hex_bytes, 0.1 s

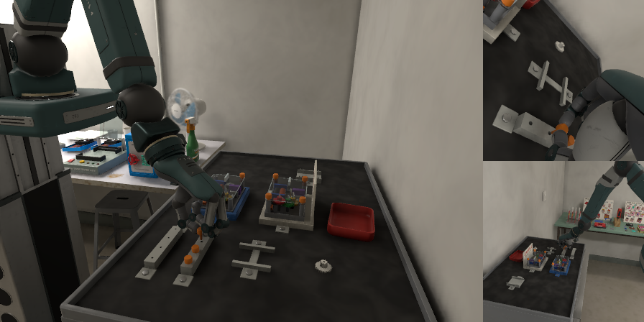R -66 288 434, -3 99 -15, 86 -5 -50, 1, tips 18 34 106, 19 56 108, 7 45 62. Base. Camera 315, 0 33 94, 100 -1 0

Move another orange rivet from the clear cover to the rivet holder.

800801822800800800FFF800800800800800800800800800800800800
